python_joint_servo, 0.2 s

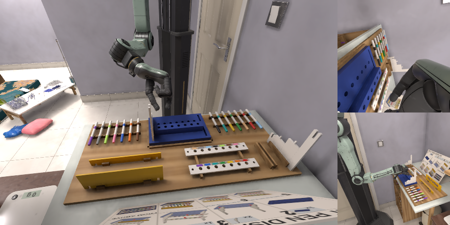R joints -52 -2 107 54 -73 -116, 234 482 144, 23 68 -70, -89 43 13, 8, tips 20 37 149, 21 76 150, 8 52 85, -13 48 79. Torso joints 788. Base. Camera 453 913 489, -39 -68 -62, -86 51 -1
arm.servo_j([-0.916, -0.043, 1.863, 0.937, -1.280, -2.031])
arm.gripper.move(0.008)
arm.move_thumb(0.020, 0.037, 0.149)
arm.move_index(0.021, 0.076, 0.150)
arm.move_middle(0.008, 0.052, 0.085)
arm.move_ring(-0.013, 0.048, 0.079)
torso.move(0.788)
base.move(0.000, 0.000, 0.000)

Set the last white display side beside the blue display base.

arm.servo_j([-1.062, -0.023, 1.863, 0.862, -1.186, -1.919])
arm.gripper.move(0.011)
arm.move_thumb(0.020, 0.035, 0.149)
arm.move_index(0.021, 0.077, 0.150)
arm.move_middle(0.008, 0.052, 0.088)
